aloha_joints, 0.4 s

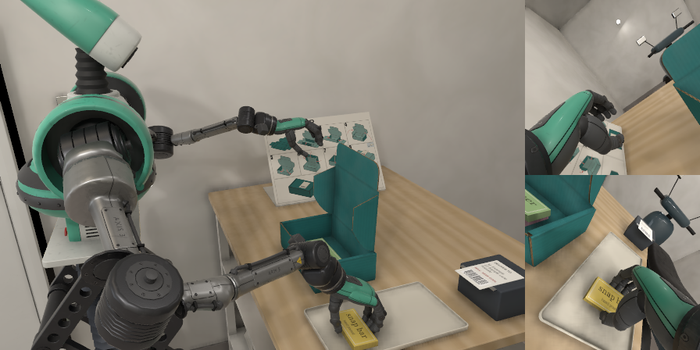R joints 13 65 -33 109 37 -48 39, 467 -321 21, 0 0 -100, 100 4 0, 48, tips 16 15 124, 21 78 125, 4 78 125, -13 77 122, -27 75 109. L joints 33 49 -32 115 14 -51 47, 596 204 240, 56 -7 -83, -82 7 -56, 40, tips 15 -19 124, 21 -74 125, 4 -74 125, -12 -75 121, -27 -76 109. Torso joints 317. Base. Camera 117 -972 624, 24 91 -35, 96 -28 -5
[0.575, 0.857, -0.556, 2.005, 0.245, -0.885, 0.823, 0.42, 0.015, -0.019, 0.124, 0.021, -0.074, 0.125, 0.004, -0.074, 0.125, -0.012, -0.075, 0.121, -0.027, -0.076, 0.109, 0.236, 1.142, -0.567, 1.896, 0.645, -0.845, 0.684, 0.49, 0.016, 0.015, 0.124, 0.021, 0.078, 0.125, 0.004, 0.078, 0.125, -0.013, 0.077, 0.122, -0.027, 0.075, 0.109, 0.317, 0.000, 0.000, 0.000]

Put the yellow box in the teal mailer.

[0.574, 0.859, -0.555, 2.007, 0.245, -0.885, 0.823, 0.41, 0.015, -0.020, 0.124, 0.021, -0.074, 0.125, 0.004, -0.074, 0.125, -0.012, -0.075, 0.121, -0.027, -0.077, 0.109, 0.242, 1.194, -0.539, 1.956, 0.692, -0.882, 0.695, 0.34, 0.015, 0.030, 0.122, 0.021, 0.070, 0.124, 0.004, 0.070, 0.124, -0.013, 0.074, 0.122, -0.027, 0.073, 0.109, 0.317, 0.000, 0.000, 0.000]
